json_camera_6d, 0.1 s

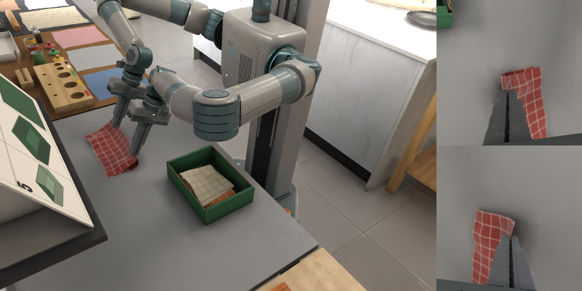R -369 -79 1211, -41 83 36, 73 6 68, 2. L -275 18 1100, -42 83 36, -73 -7 -68, 2. Base. Camera 1549, 4 -77 -64
{"right": {"position": [-0.369, -0.079, 1.211], "rotation": [-0.546, -0.548, 0.633, 0.728, 0.064, 0.683], "gripper": 0.002}, "left": {"position": [-0.275, 0.018, 1.100], "rotation": [0.540, 0.553, -0.634, -0.728, -0.071, -0.682], "gripper": 0.002}, "base": [0.000, 0.000, 0.000]}

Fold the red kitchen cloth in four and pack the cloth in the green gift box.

{"right": {"position": [-0.354, -0.074, 1.228], "rotation": [-0.546, -0.551, 0.631, 0.695, 0.122, 0.708], "gripper": 0.000}, "left": {"position": [-0.261, 0.022, 1.117], "rotation": [0.540, 0.556, -0.632, -0.695, -0.129, -0.707], "gripper": 0.000}, "base": [0.000, 0.000, 0.000]}
